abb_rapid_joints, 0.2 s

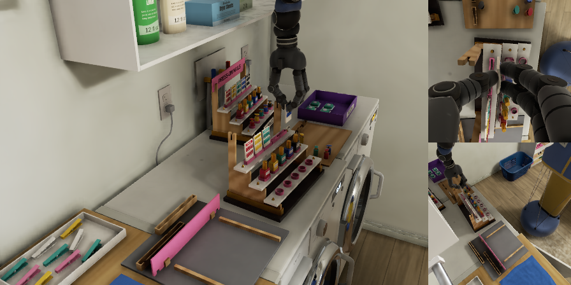R joints 116 32 -125 82 -77 27 -42, 874 -306 236, -8 -1 -100, -100 5 8, 0, tips 0 -13 177, 15 9 178, -15 10 178. Torso joints 738. Camera 431 815 720, 48 -75 -46, -85 -53 -4
MoveAbsJ [115.8,31.9,-124.8,81.5,-76.7,27.0,-42.3], vmax, fine, tool0;
g_MoveTo 0.2;
Set_thumb [0.0,-13.2,176.5];
Set_index [15.2,9.0,178.1];
Set_middle [-15.2,9.9,178.0];
Set_torso [737.9];

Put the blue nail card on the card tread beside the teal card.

MoveAbsJ [113.8,29.5,-123.2,81.4,-74.6,25.9,-37.7], vmax, fine, tool0;
g_MoveTo 0.0;
Set_thumb [0.0,-11.7,175.9];
Set_index [15.2,7.4,177.5];
Set_middle [-15.2,9.4,177.2];
